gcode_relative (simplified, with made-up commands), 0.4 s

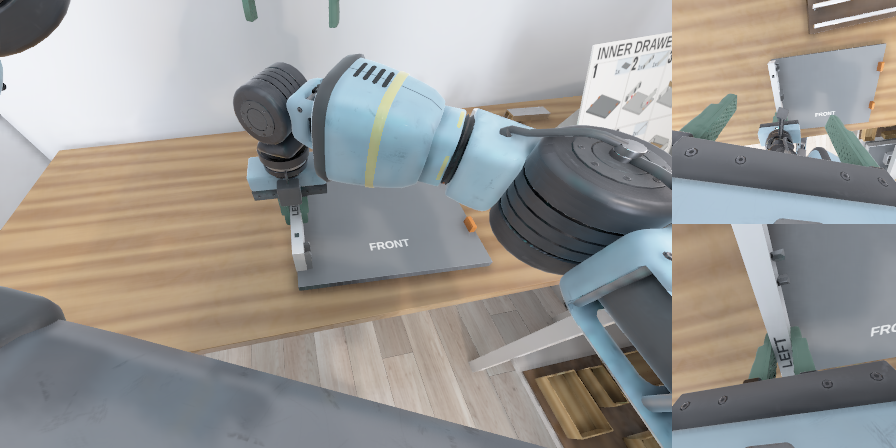R 476 151 73, 0 0 -100, 36 -93 0, 18. L 625 175 332, 0 0 -100, 0 -100 0, 110. Base. Head 13 53. Camera 202 16 439, 59 13 -79, 22 -98 0

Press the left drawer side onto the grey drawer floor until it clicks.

T1 G91 G1 X0.2 Y-0.4 Z-20.2 A0.0 B0.0 C0.0 S0.0
